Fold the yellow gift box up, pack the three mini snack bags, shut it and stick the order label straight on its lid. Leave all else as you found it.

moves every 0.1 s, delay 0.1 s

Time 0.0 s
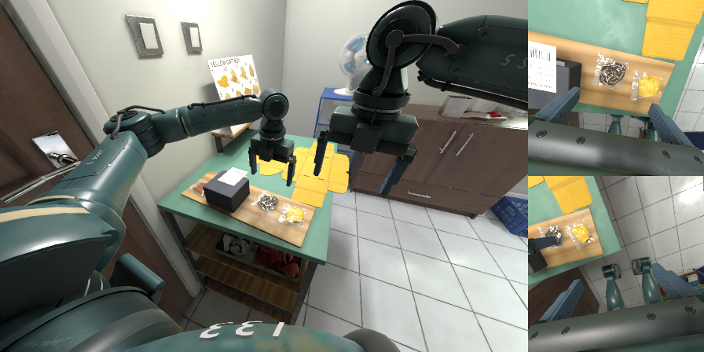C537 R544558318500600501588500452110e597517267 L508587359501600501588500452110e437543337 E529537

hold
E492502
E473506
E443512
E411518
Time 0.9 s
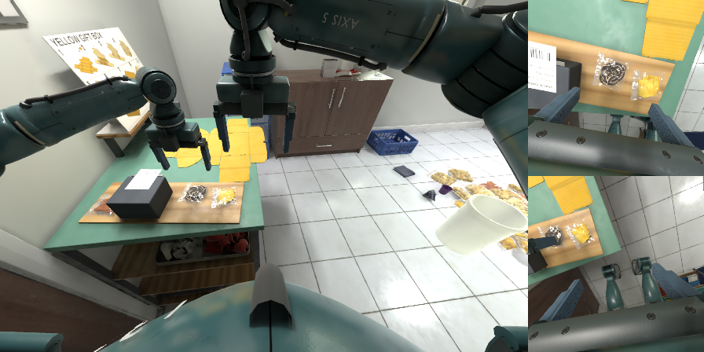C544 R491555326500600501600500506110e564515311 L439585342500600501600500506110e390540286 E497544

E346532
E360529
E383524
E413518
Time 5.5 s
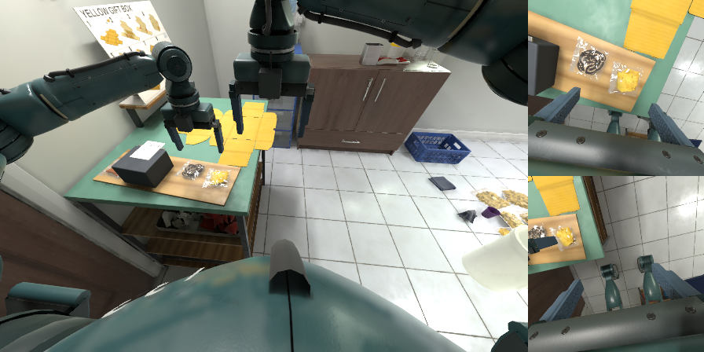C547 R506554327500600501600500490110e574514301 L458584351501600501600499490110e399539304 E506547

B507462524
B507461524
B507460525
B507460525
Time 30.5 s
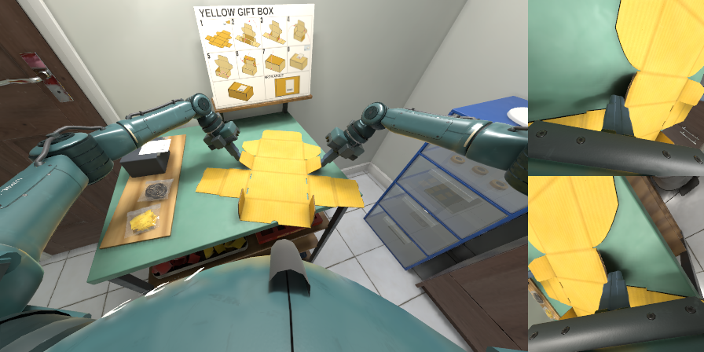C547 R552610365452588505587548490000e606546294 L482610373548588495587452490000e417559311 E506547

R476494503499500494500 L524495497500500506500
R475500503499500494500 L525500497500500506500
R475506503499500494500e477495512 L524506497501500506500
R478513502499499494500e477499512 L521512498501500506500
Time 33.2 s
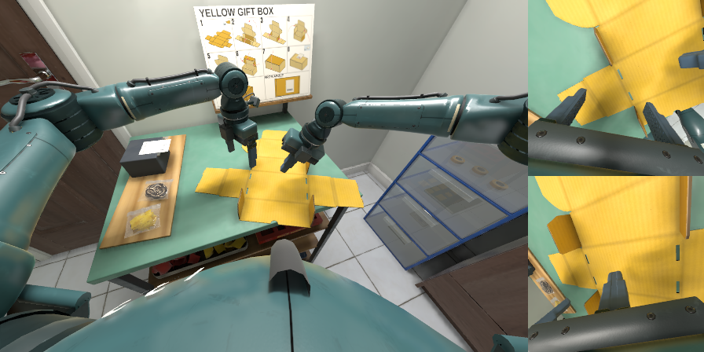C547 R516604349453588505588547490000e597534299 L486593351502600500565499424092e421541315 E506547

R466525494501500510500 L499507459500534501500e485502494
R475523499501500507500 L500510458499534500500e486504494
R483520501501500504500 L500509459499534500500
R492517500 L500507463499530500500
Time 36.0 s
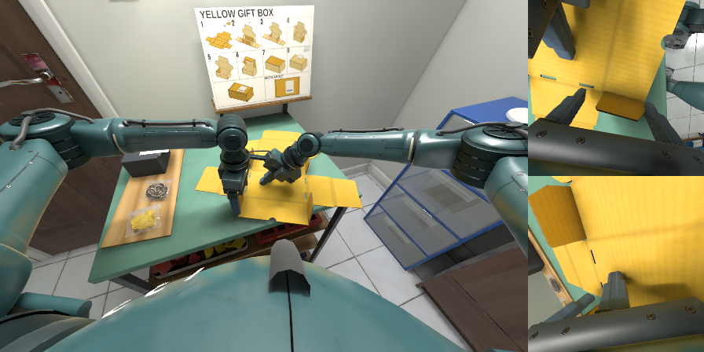C547 R501616348440580508579560492000e591548303 L486609329500600499488499401093e414549312 E506547

R500502501500500500510 L500503500500500500500
R500502500499500500505
hold
hold
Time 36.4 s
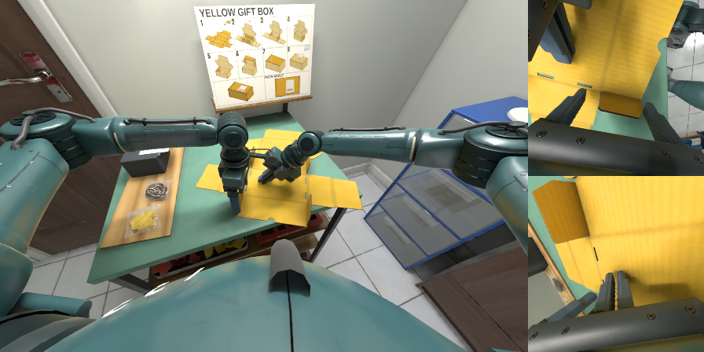C547 R501615348440579509579561492001e592547302 L486609329500600498488498401092e414549312 E506547

hold
hold
R500507499 L498502498501502500500
R500509498499501498500 L496504495502504500500
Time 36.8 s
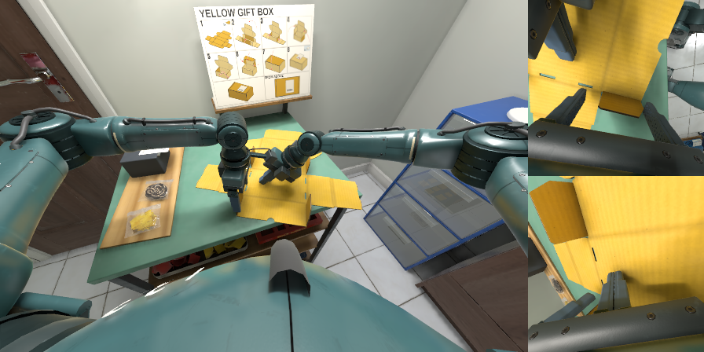C547 R501615348440579509579561491000e592548302 L486609329500600499488499401092e414549312 E506547

R500513497498502498500 L496506496
R500516496498502497500 L497507501500502500500
R500518495 L499504504
R499519495497501498500 L500500506500500500500
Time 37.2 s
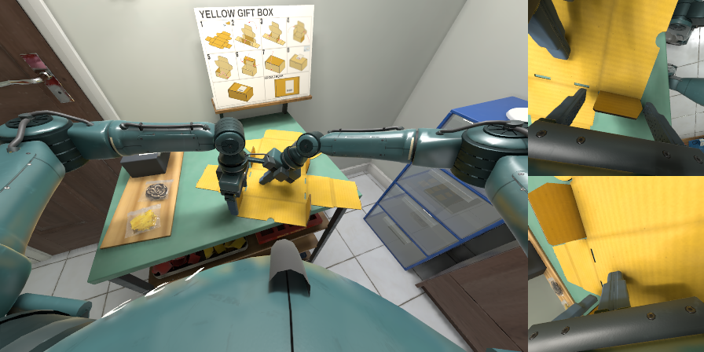C547 R501616349441580510579560490000e591547302 L485611328500600500484500401092e413550311 E506547

R499519495497501498500 L501494507
L501490509
L501488512
L502488513
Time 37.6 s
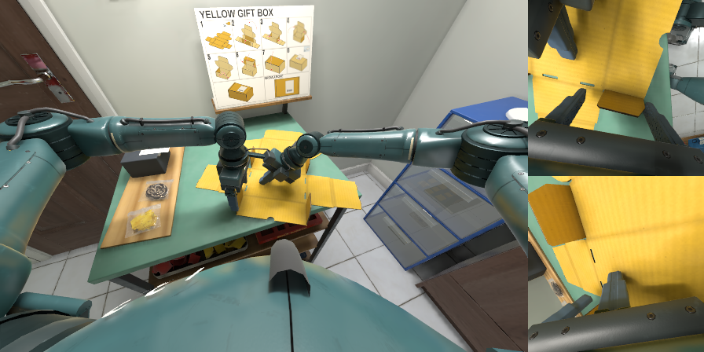C547 R501616349441580511579560489000e591547303 L485608331500600500484500401093e413549312 E506547

L502489514
L501492513
L501496511
hold
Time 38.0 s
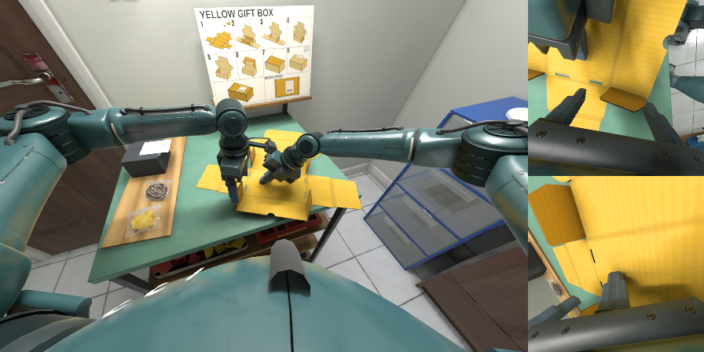C547 R501616349441580511579560489000e591547303 L486603334499600499484499401093e415547313 E506547

hold
hold
L501501510
L501499515
L502496520
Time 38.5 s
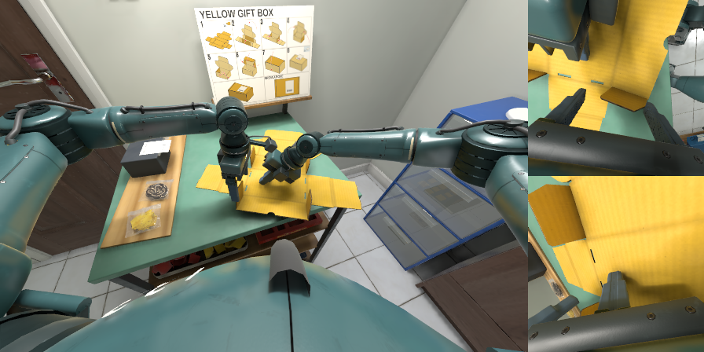C547 R501616349441580511579560489000e591547303 L486603334499600498484498401094e415546313 E506547

L502497522
L502499523
L502501524
L502503524e507496503
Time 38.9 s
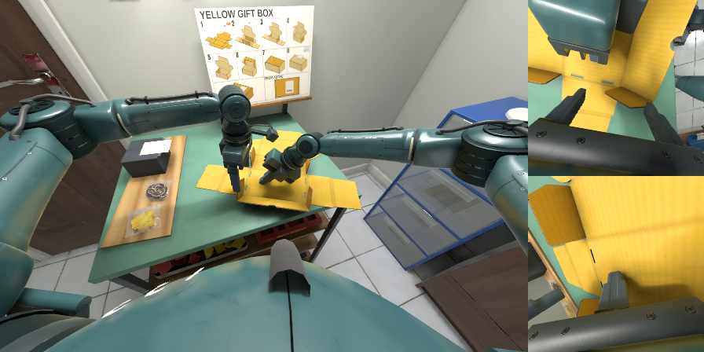C547 R501616349441580511579560489000e591547303 L487599341499600497484497401093e418545314 E506547

L503505523
L503507523
L502509522
L501511519
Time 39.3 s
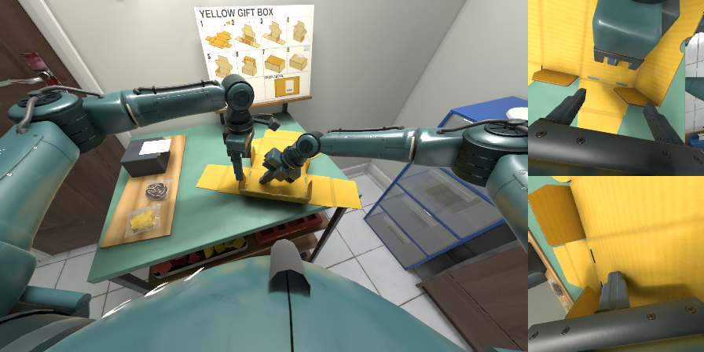C547 R501615349441580511579560488000e591547303 L488597349500600498484498401092e422543316 E506547

L501511515
L500510509
hold
hold
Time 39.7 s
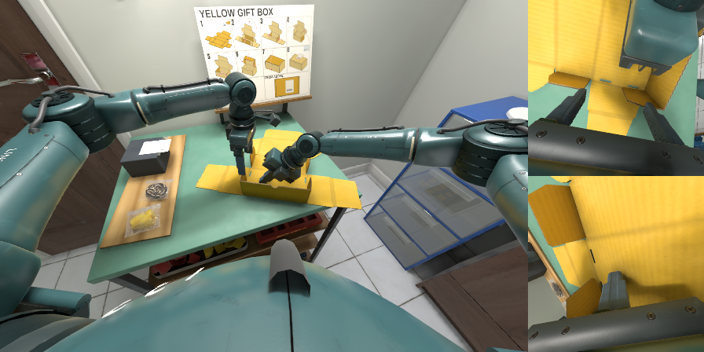C547 R501615349441580511579560488000e591547303 L489598354500600499484499401092e425543317 E506547

hold
L498507495
L497505488
L496505481
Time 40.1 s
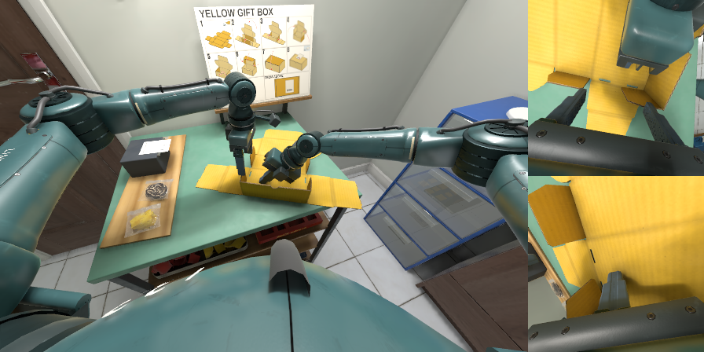C547 R501615349441580511579560488000e591547303 L489597352500600499484499401092e424543317 E506547

L495505477
L495504476
L495500479
L498491491
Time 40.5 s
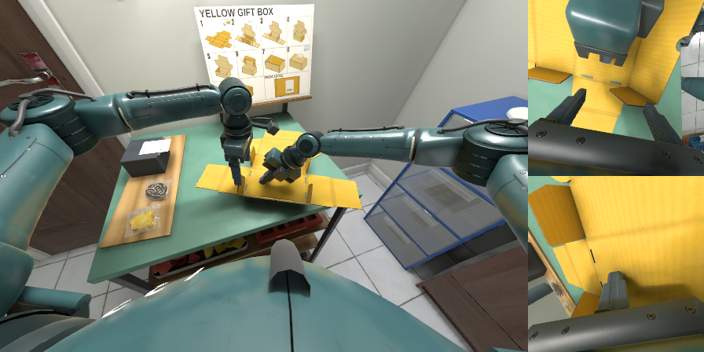C547 R501615349441580511579560488000e591547303 L487597342500600500484500401092e419543314 E506547

L501485506
L504488528e513492505
L507497545e523494508
L508508551501500499500e527501509
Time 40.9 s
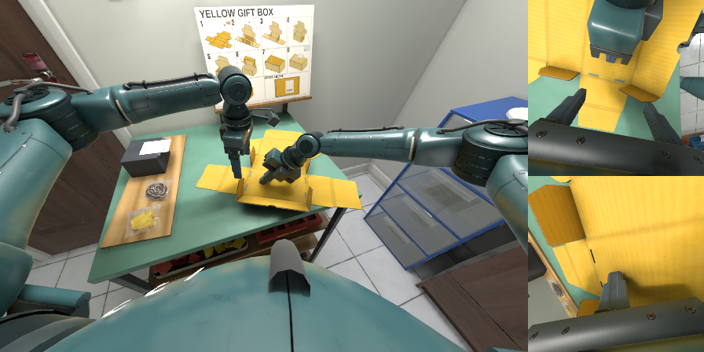C547 R501616349441580511579560488000e591547303 L488592348500600501484501401092e420541315 E506547

R499519496 L508515551503500499500e528505508
R500519497 L507518548504500499500
L507517541504500500500
R500519498 L504513526
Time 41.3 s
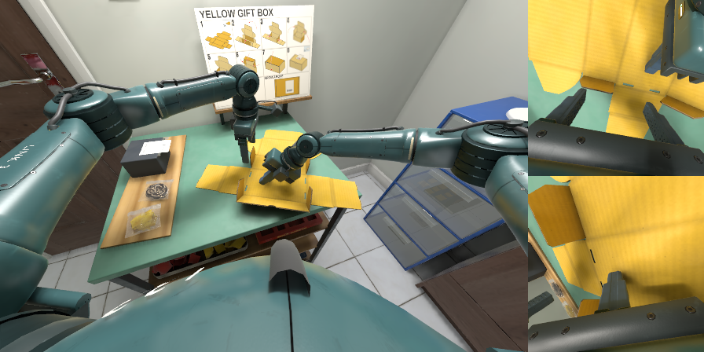C547 R501616349441580511579560488000e591547303 L491597368501600504484504401092e432543318 E506547

L502507512
hold
hold
hold
hold
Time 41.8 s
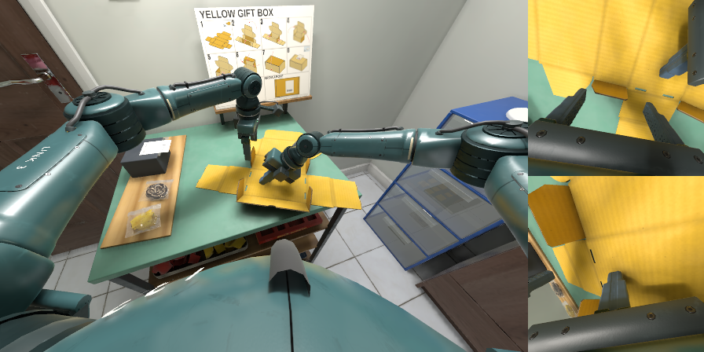C547 R501616349441580510579560488000e591547303 L492599373501600506484506401092e437544319 E506547

hold
L499503502
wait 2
L500502501
hold
L500503502
L500509506500500499500
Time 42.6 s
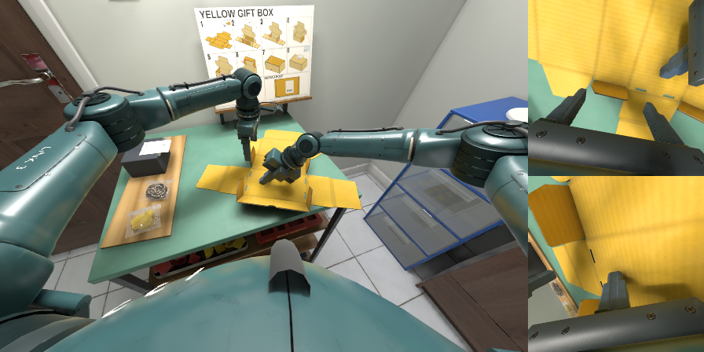C547 R501616349441580510579560488000e591547303 L492600373501600506484506401092e437544319 E506547

L501517510501500499500
L501523509
L500526506
L499523500
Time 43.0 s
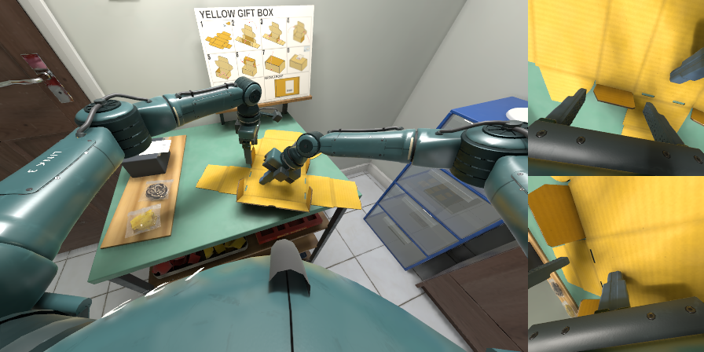C547 R501616349441580510579560488000e591547303 L492607375501600507484507401092e438547319 E506547

L498517494
L498506491
L497497489499500500500
L498493486497500501500
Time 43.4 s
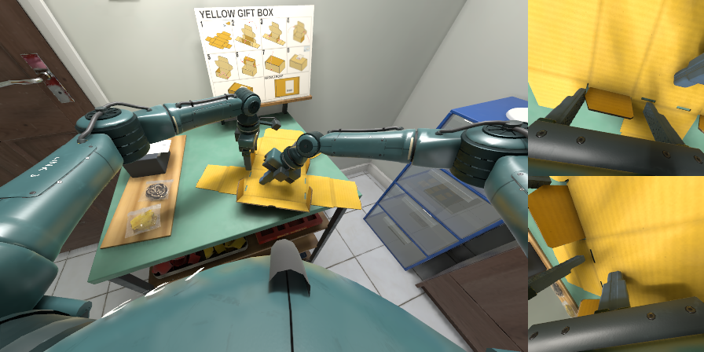C547 R501616349441580510579560488000e591547303 L492611373502600508485508402093e436550319 E506547

L497491484494500501500e494491500
L497492483492501501500
L497493482491501502500
L497494481491500502500
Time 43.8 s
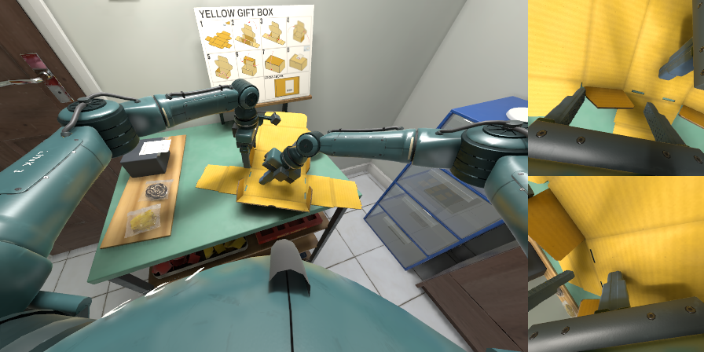C547 R501616349441580510579560488000e591547303 L491604369501600505484506401094e433546318 E506547

L497495480490500502500
L496497480490501502500
L496499480490501502500
L496501479491500502500
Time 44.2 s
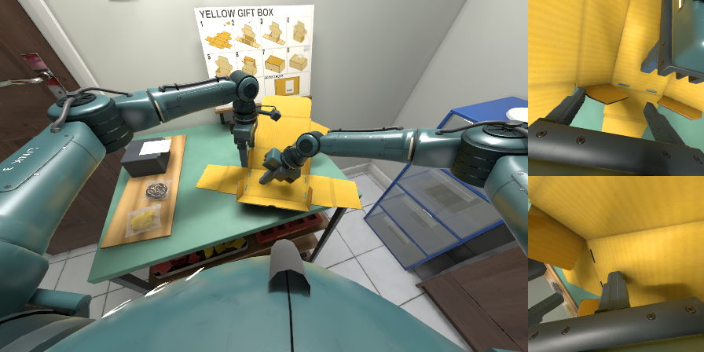C547 R501616349441580510579560488000e591547303 L490599363500600498484498401093e431544318 E506547

L496503479492500501500
L496506481493501501500
L497507485
L498508490
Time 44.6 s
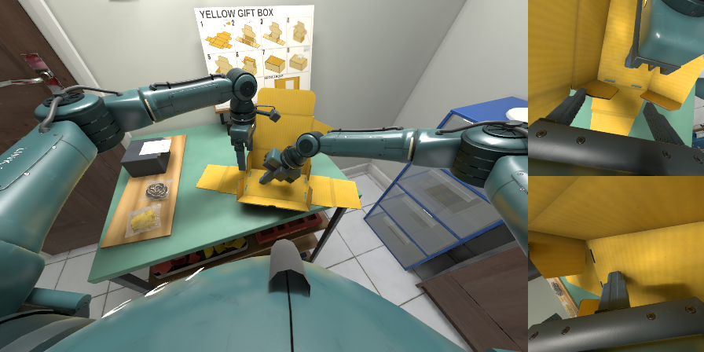C547 R501616349441580510579560488000e591547303 L489597356499600494484494401092e428544318 E506547

L499509495495500501500
hold
hold
L499511496495500501468
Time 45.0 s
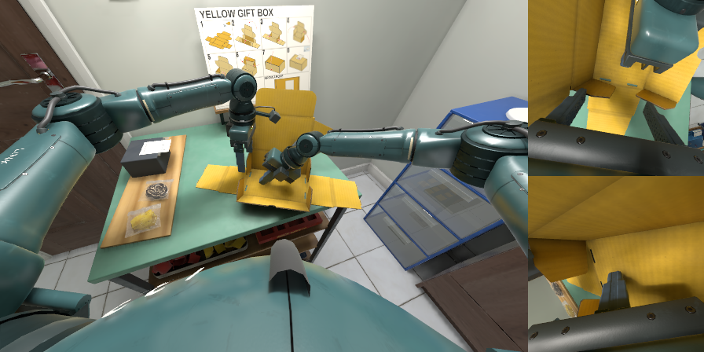C547 R501616349441580510579560488000e591547303 L489597355499600493485493401092e427544318 E506547

L499512494493500501500
L498512495
L499512496494501501500
R500518498
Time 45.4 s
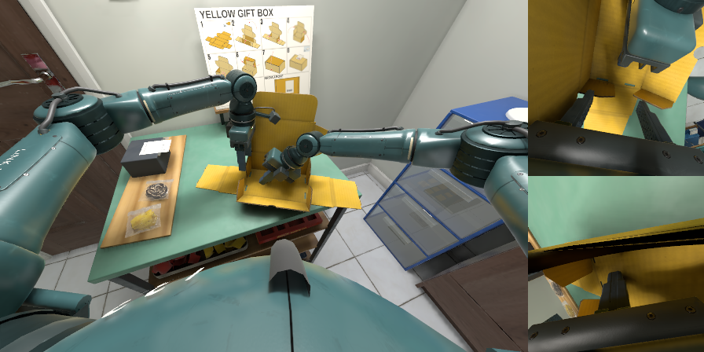C547 R501616349441580510579560488000e591547303 L488597354499600490485490402064e427544318 E506547

R500515498 L499510498
R501507495
R502497490
R502487477e509479497
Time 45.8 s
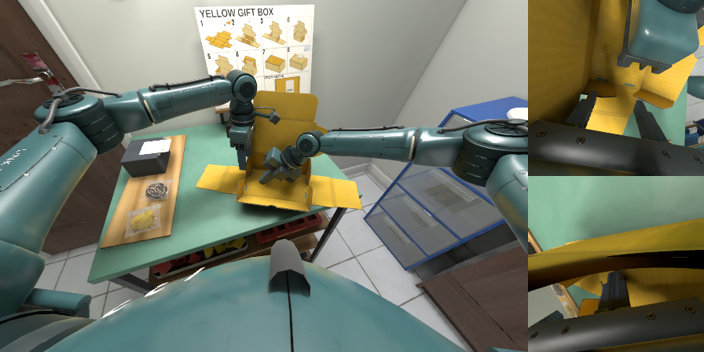C547 R501615348441580510580559488000e591547302 L489597353499599489484489402060e428544317 E506547

R500477466e513470494
R497473460e511465493
R495477455e507467493
R493482453e502469494
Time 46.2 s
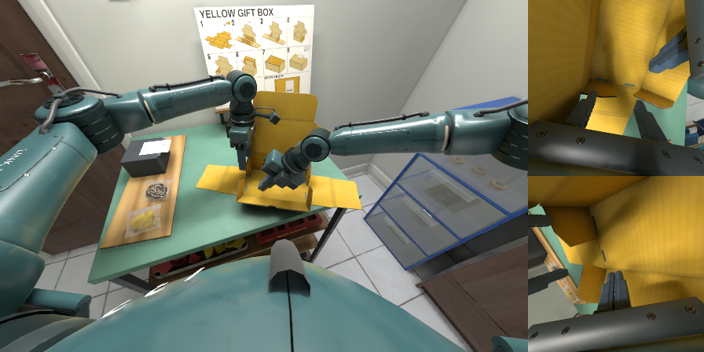C547 R501606333443581510580558488000e596535300 L489597354499599489485489402060e428544317 E506547

R492487454499499500500e500472495
R493498459e496481498
R494509467e492493502
R497519482e492505505
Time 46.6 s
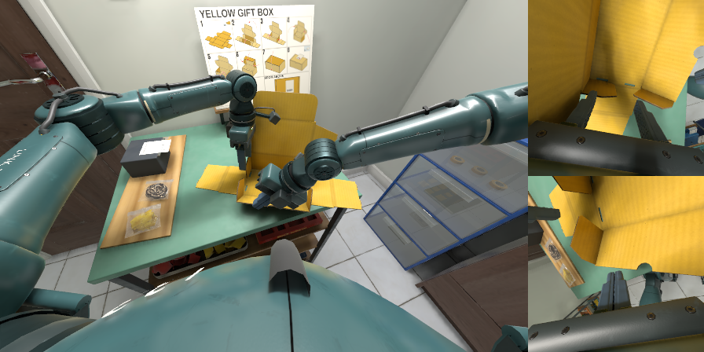C547 R498603314443581509581558488000e596524298 L489597353499599489485489402060e428544317 E506547

R500522498e495510505
R502514512
R503503521
R503495523
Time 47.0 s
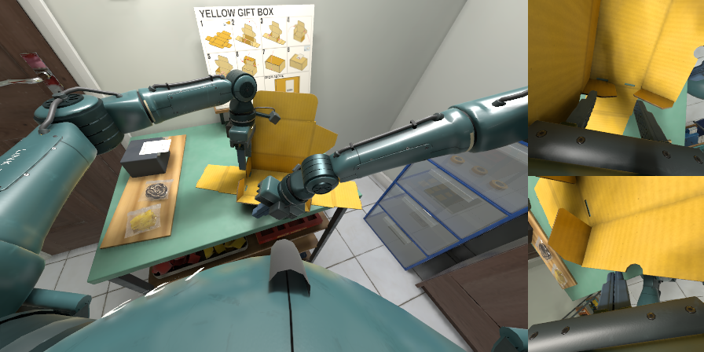C547 R498609314443581509581558488000e593526300 L489597353499599489485489402060e428544317 E506547

R504491521
R505493524
R504495524
R504498523
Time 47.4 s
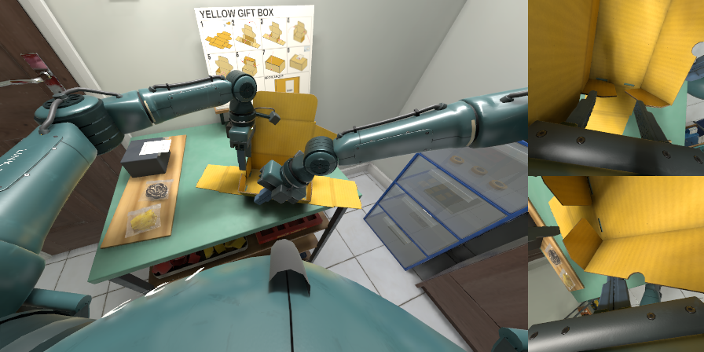C547 R499604322442581508580558488000e596527299 L489597354499599490485490402060e428544317 E506547

R504499521
R503500517
R502500513e499502501
R501499508 L499510497
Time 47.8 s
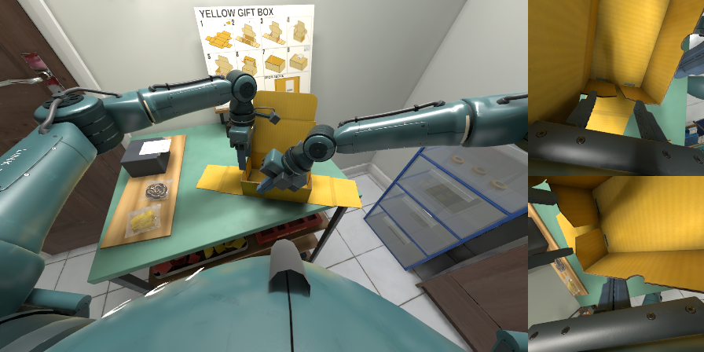C547 R500602329443582508581558488000e597530299 L489597353499599489485489402060e428544317 E506547

hold
hold
L500511496499500501505
L500512495502500500500
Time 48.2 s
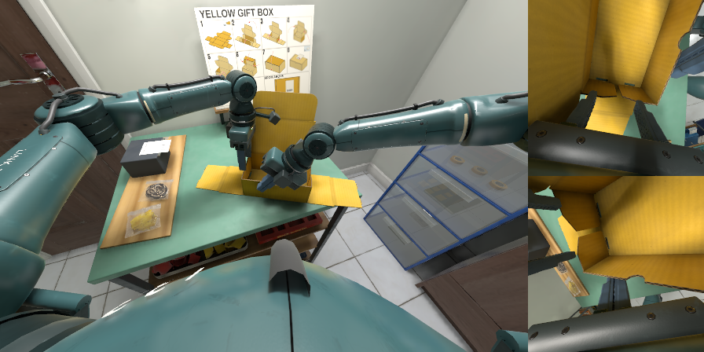C547 R501602330443581508581558488000e596530299 L489598353499599490485490402060e428544317 E506547

L501513495505500500500
L502513495505500499500
L502512496503500499500
R500500500
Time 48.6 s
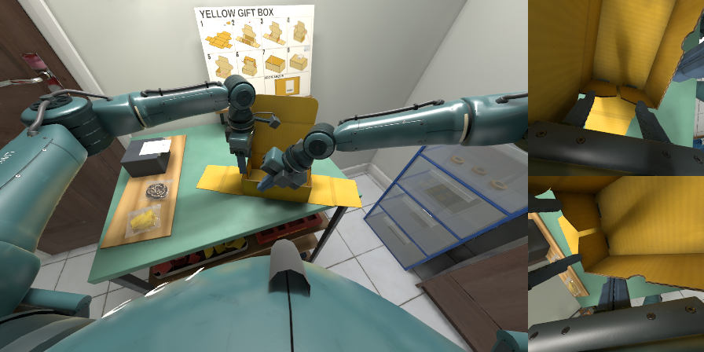C547 R501602330443581508581558488000e596530299 L489598352501600501486501401065e424544316 E506547

R503498494 L501511496
R508494488500500499500
R522489482499499495500
R537486480498499490500
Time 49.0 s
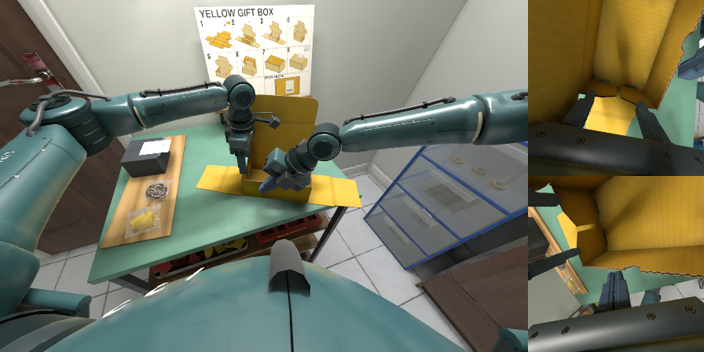C547 R503600327444582509581557488000e598528298 L489598352501600501486501401065e423544316 E506547

R552485482497499485500e525475475
R563486486497500482500e524476472
R567490493497500482500e524483472
R568496499496500483500e523490474
